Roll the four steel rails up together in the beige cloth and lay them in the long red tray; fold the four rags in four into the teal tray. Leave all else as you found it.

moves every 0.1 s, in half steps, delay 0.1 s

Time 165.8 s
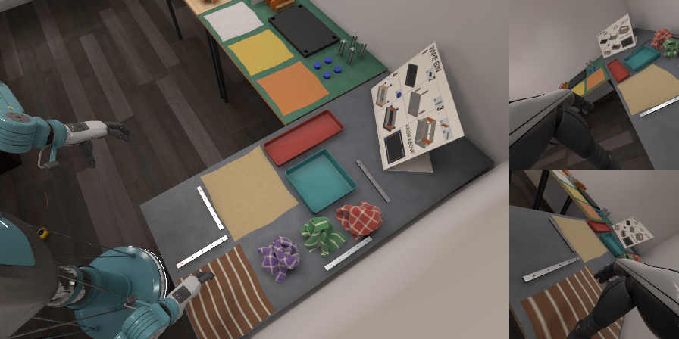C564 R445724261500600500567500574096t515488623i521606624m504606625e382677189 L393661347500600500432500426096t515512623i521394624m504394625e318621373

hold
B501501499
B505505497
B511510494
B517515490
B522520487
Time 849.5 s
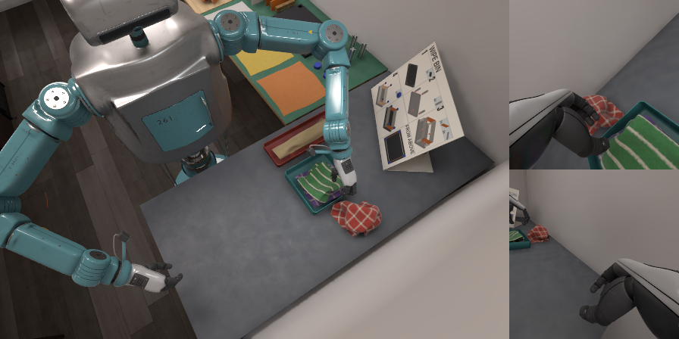C564 R431714274531590530581491442017t515524624i515569625m507543574e335650303 L564722346500600501450499586036t515479624i521428625m504428625e549648435

L507482500e502486504
hold
L500500500
hold
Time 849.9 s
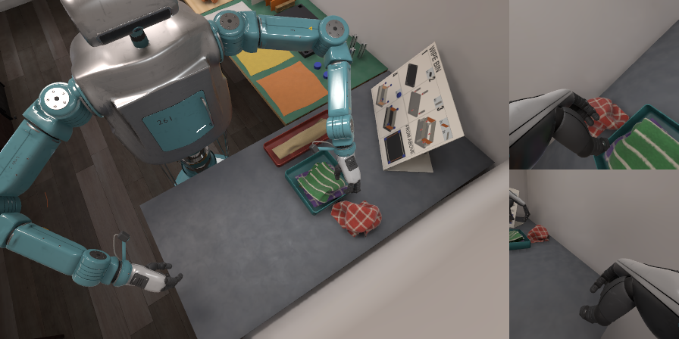C564 R431714274531590530581491442017t515524624i515569625m507543574e335650303 L565719346500600501450499586036t515479624i521428625m504428625e550646436

L500500500500502500500t500501500i500499500m500499500
L503502495500514500500
L508506491502526501500t500502500i500498500m500498500
L510506487502530501500i500499500
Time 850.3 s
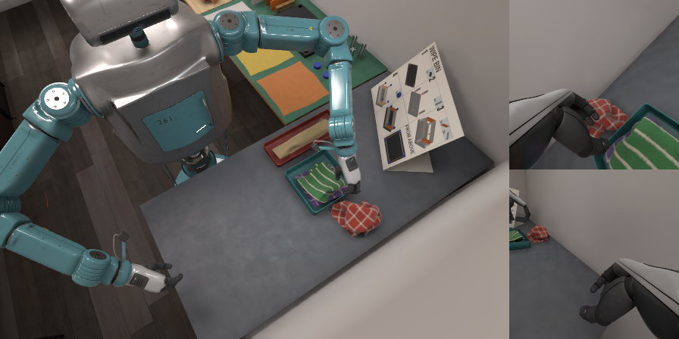C564 R431714274531590530581491442017t515524624i515569625m507543574e335650303 L566720345500600501458499591038t515479624i521427625m504427625e550646435

L510506487503532499500t500502500i500499500
L509506489504532500500i500499500
L509506489504532500500t500502500i500498500m500499500
L510506487503532499500
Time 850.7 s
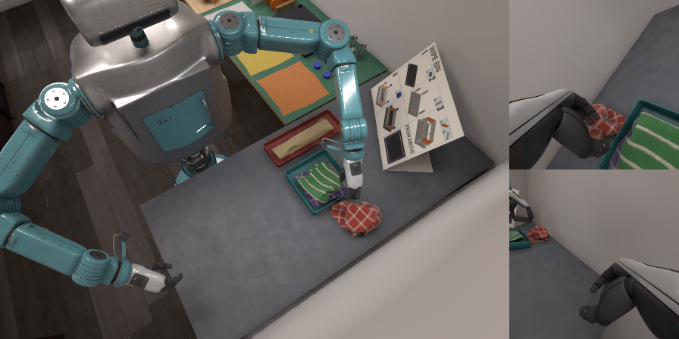C564 R431714274531590530581491442017t515524624i515569625m507543574e335650303 L567721343500600504478497597040t515481624i521426625m504426625e550646432

L510506487502532501500m500498500
L509506489502532501500i500499500
L509508489503532499500t500502500i500499500m500498500
L510508487503532499500i500499500
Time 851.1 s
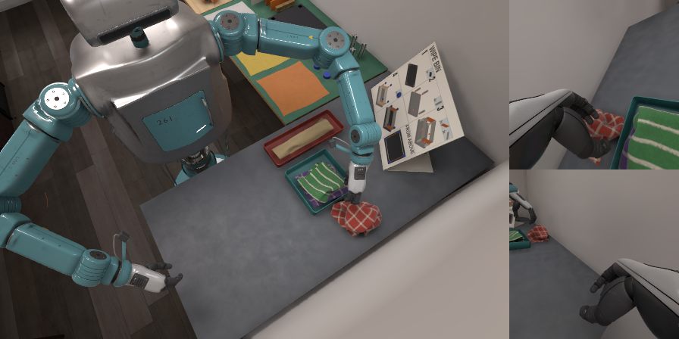C564 R431714274531590529581491442017t515524624i515569625m507543574e335650303 L570723340501600505504495600044t515482624i521424626m504424625e549650425

L510510487503532499500i500499500
L507516488503532499500
L507524488503532499500
L509532489503530499500
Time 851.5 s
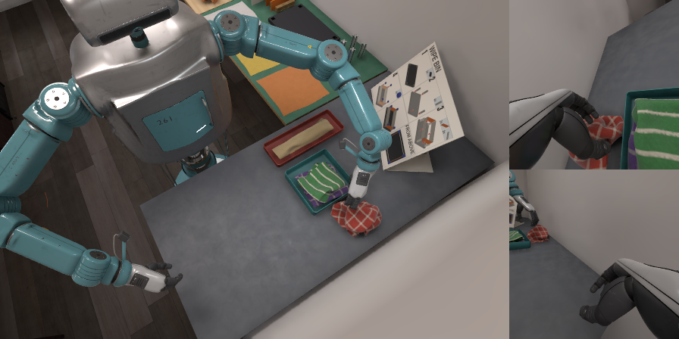C564 R431714274531590529581491442017t515524624i515569625m507543574e335650303 L572726337502600507527493596046t515484624i521423625m504423625e547654415

L508540491503528499500
L505542492503522499500
L503542495501514498500
L502542497
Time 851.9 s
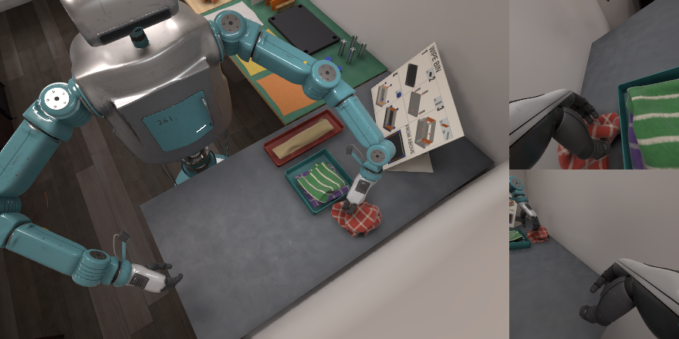C564 R431714274531590529581491442017t515524624i515569625m507543574e335650303 L573733336503600508542492590046t515484624i521423625m504423625e542659405

L502540501
L500524500
hold
hold
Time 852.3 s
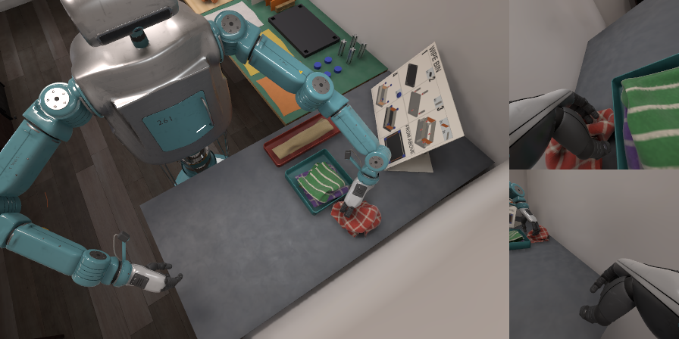C564 R431714274531590530581491442017t515524624i515569625m507543574e335650303 L573740336503600508543492590046t515484624i521423625m504423625e537664398

L502500501
hold
hold
L499506497497500501500t501497500i500503500m500503500
L499512497493498503500t501495500m500502500
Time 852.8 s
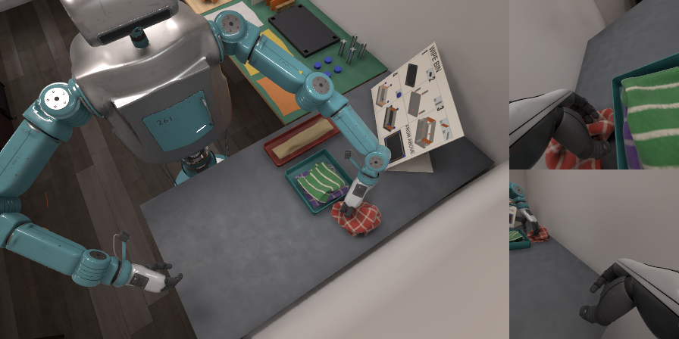C564 R431714274531590530581491442017t515524624i515569625m507543574e335650303 L573740336504600508543491590046t515484624i521423625m504423625e537664397

L498512499492496505500t500498500i500502500
L498512499493498503500t500495500i500505500m500505500e488506485
L498510499494498501500t500496500i500505500e486506482
L499508497494498501500t500493500i500505500m500505500e489506488
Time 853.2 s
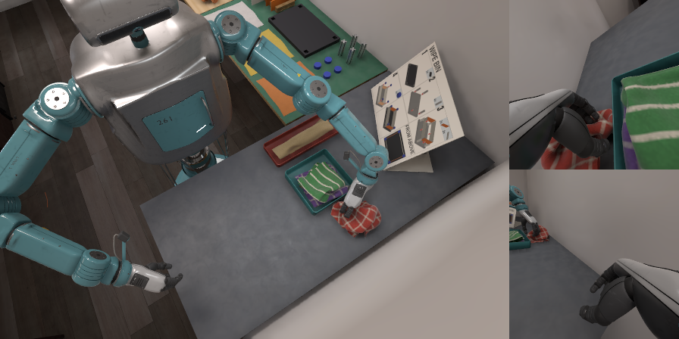C564 R431714274531590529581491442017t515524624i515569625m507543574e335650303 L573743335501600503542497591037t515479624i521427626m504427625e534666394

L497508501t500496500i500506500m500505500e494506494
L500506500499498502500t500494500i500505500m500505500e494504494
Li500506500m500505500e494500491
L500502500t500496500i500506500m500505500
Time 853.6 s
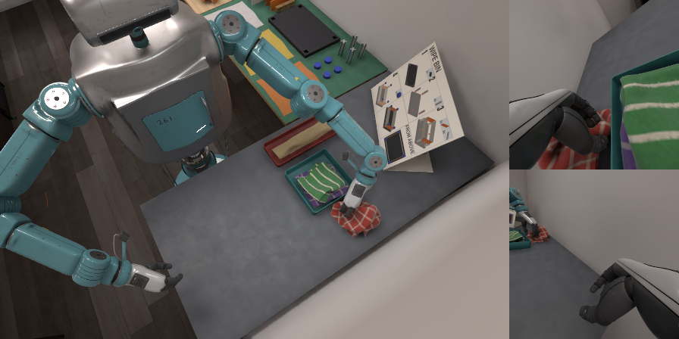C564 R431714274531590530581491442017t515524624i515569625m507543574e335650303 L572744335500600500540500592025t515473625i521434626m504433625e533667392

Lt500496500m500505500
Lt500495499i500504499m500502499
Lt501485496i499509497m501505498
Lt502477492i499515495m501508497
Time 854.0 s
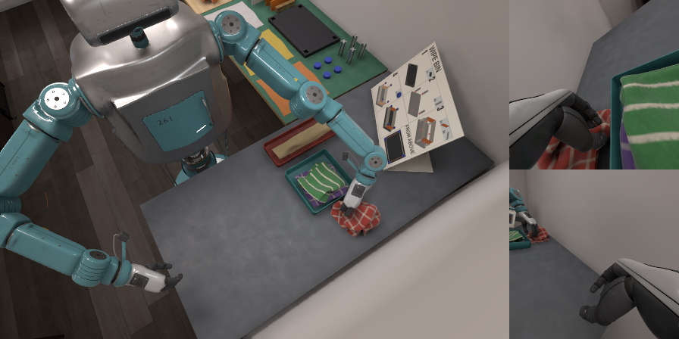C564 R431714274531590530581491442017t515524624i515569625m507543574e335650303 L572744335500600500540500592014t515468624i521440625m504438625e533667392

Lt502478491i499515494
L500500500498500499500m500506498
Lt502483493i500512495m500505499
Li500513495
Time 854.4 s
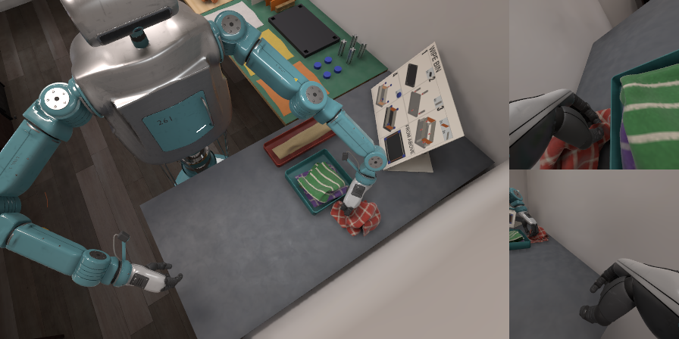C564 R431714274531590530581491442017t515524624i515569625m507543574e335650303 L572744335500600500540500592000t516459622i520445624m505444623e533667392

hold
Lt502482492i498514495m500505498
Lt501481492i498515494m500506498
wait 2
Lt502479491i498515493
Lm500505497
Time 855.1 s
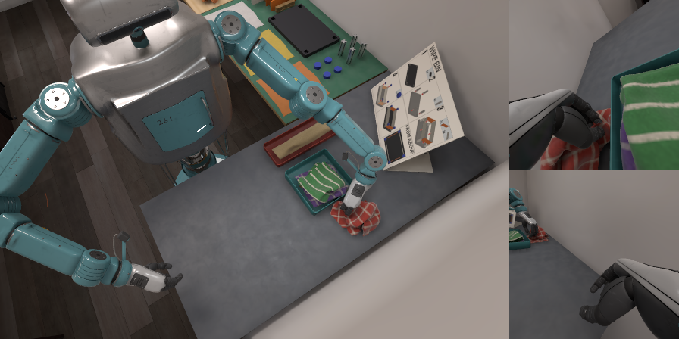C564 R431714274531590530581491442017t515524624i515569625m507543574e335650303 L572744335500600500540500592000t516459623i521445625m504446624e533667392

L503498499e492498486
L505490496500496500500i500516493e518492523
L502480497502494501500e542488564
L498476503502494501500m501505498e541484566
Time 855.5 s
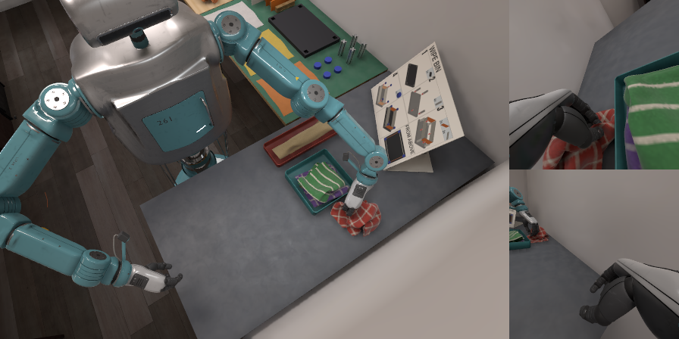C564 R431714274531590530581491442017t515524624i515569625m507543574e335650303 L573742334500600501538499592000t516459623i521445625m504446623e537666398

L501466498498492499500e534480552
L500462496499490502500e526478542
L503462495499488502500
L503460495497488501500
